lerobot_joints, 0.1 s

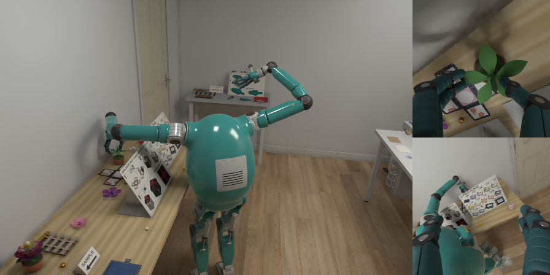R joints 94 132 -37 120 -13 66 -92, 273 -234 553, 43 76 -50, 66 -64 -40, 126, tips 0 -75 146, 12 74 147, -12 74 147. L joints 55 82 -43 70 -92 90 -66, 461 563 107, -4 1 -100, 41 -91 -3, 58, tips 0 40 145, 12 -35 147, -12 -34 147. Torso joints 468. Base. Camera -1495 608 1068, 86 -31 -42, -33 -94 1
{"right_j1.pos": 93.8, "right_j2.pos": 131.8, "right_j3.pos": -37.5, "right_j4.pos": 119.8, "right_j5.pos": -13.1, "right_j6.pos": 65.7, "right_j7.pos": -91.8, "right_grip.pos": 100, "right_thumb_x.pos": 0.0, "right_thumb_y.pos": -74.9, "right_thumb_z.pos": 145.6, "right_index_x.pos": 11.5, "right_index_y.pos": 73.6, "right_index_z.pos": 146.7, "right_middle_x.pos": -11.5, "right_middle_y.pos": 73.6, "right_middle_z.pos": 146.7, "left_j1.pos": 54.9, "left_j2.pos": 82.5, "left_j3.pos": -42.6, "left_j4.pos": 70.3, "left_j5.pos": -91.7, "left_j6.pos": 89.7, "left_j7.pos": -65.5, "left_grip.pos": 46, "left_thumb_x.pos": 0.0, "left_thumb_y.pos": 40.4, "left_thumb_z.pos": 145.4, "left_index_x.pos": 11.5, "left_index_y.pos": -34.7, "left_index_z.pos": 146.6, "left_middle_x.pos": -11.5, "left_middle_y.pos": -33.7, "left_middle_z.pos": 146.6, "t1.pos": 468.3, "forward.pos": 0.0, "left.pos": 0.0, "turn_left.pos": 0.0}

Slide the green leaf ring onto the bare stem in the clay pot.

{"right_j1.pos": 93.9, "right_j2.pos": 131.8, "right_j3.pos": -37.5, "right_j4.pos": 119.8, "right_j5.pos": -13.1, "right_j6.pos": 65.7, "right_j7.pos": -91.8, "right_grip.pos": 100, "right_thumb_x.pos": 0.0, "right_thumb_y.pos": -74.9, "right_thumb_z.pos": 145.6, "right_index_x.pos": 11.5, "right_index_y.pos": 73.6, "right_index_z.pos": 146.8, "right_middle_x.pos": -11.5, "right_middle_y.pos": 73.6, "right_middle_z.pos": 146.8, "left_j1.pos": 54.5, "left_j2.pos": 82.2, "left_j3.pos": -42.7, "left_j4.pos": 70.2, "left_j5.pos": -91.9, "left_j6.pos": 89.1, "left_j7.pos": -65.5, "left_grip.pos": 33, "left_thumb_x.pos": 0.0, "left_thumb_y.pos": 33.2, "left_thumb_z.pos": 144.5, "left_index_x.pos": 11.5, "left_index_y.pos": -28.6, "left_index_z.pos": 145.4, "left_middle_x.pos": -11.5, "left_middle_y.pos": -28.7, "left_middle_z.pos": 145.3, "t1.pos": 468.3, "forward.pos": 0.0, "left.pos": 0.0, "turn_left.pos": 0.0}
